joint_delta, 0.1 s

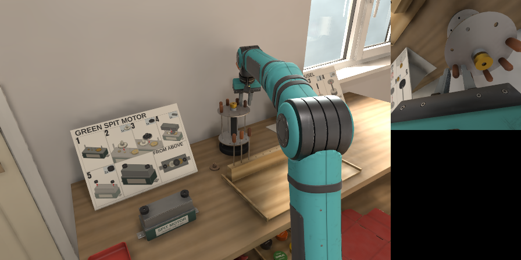R joints 18 13 79 0 71 0, 822 -244 220, 28 -9 -95, 30 95 0, 27. Base. Camera -115 295 651, 85 -27 -46, -34 -94 -8

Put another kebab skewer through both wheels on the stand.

R500497495500508500500 B500500500
